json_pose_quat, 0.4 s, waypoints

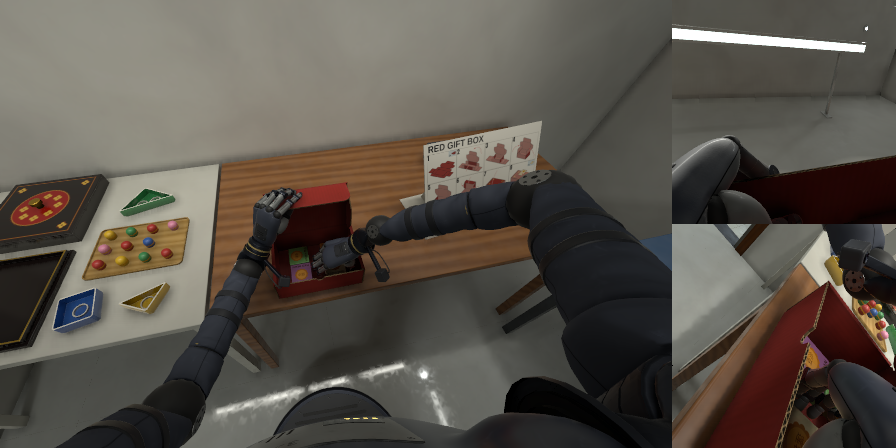R 495 -64 797, 20 3 -98, -6 100 2, 76, tips 14 1 124, 20 91 125, 4 92 125, -13 93 122, -28 94 107. L 590 21 1017, 74 -67 10, 15 1 -99, 0, tips 16 -41 124, 23 -54 127, 5 -52 125, -13 -49 121, -28 -49 110. Base. Head -9 52. Camera 120 -11 1488, 62 -9 -78, -15 -99 0
{"right": {"position": [0.495, -0.064, 0.797], "rotation": [0.099, -0.028, 0.995, 0.012], "gripper": 0.076, "thumb": [0.014, 0.001, 0.124], "index": [0.020, 0.091, 0.125], "middle": [0.004, 0.092, 0.125], "ring": [-0.013, 0.093, 0.122], "little": [-0.028, 0.094, 0.107]}, "left": {"position": [0.590, 0.021, 1.017], "rotation": [0.337, -0.240, 0.625, -0.662], "gripper": 0.000, "thumb": [0.016, -0.041, 0.124], "index": [0.023, -0.054, 0.127], "middle": [0.005, -0.052, 0.125], "ring": [-0.013, -0.049, 0.121], "little": [-0.028, -0.049, 0.110]}, "base": [0.000, 0.000, 0.000], "head": [-0.150, 0.901]}

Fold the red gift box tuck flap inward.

{"right": {"position": [0.495, -0.066, 0.785], "rotation": [0.095, -0.029, 0.995, 0.003], "gripper": 0.075, "thumb": [0.015, 0.002, 0.124], "index": [0.021, 0.092, 0.125], "little": [-0.028, 0.094, 0.108]}, "left": {"position": [0.589, 0.019, 1.020], "rotation": [0.267, -0.307, 0.654, -0.638], "gripper": 0.001, "thumb": [0.016, -0.038, 0.124], "index": [0.023, -0.057, 0.127], "middle": [0.005, -0.055, 0.125], "ring": [-0.013, -0.052, 0.121], "little": [-0.028, -0.052, 0.110]}, "head": [-0.147, 0.901]}
